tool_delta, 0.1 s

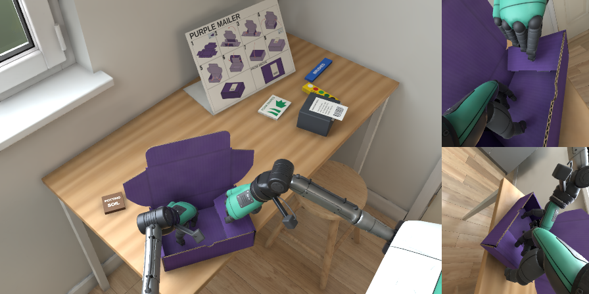R 62 941 631, 8 92 38, -93 20 -29, 33, tips 15 15 124, 14 82 125, 6 44 75, -10 40 66, -22 39 60. L -87 997 612, 1 100 0, -42 0 -91, 31, tips 15 -15 124, 15 -78 125, 6 -43 74, -10 -40 66, -22 -39 60. Base. Camera 1014, 0 73 68, 100 0 0

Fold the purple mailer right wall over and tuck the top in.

R499503510509501497495t500503500i501495500m500500500l499500500 L500502509499500500497t500498501i500502500m500500500r500500500l500500500 B500500500
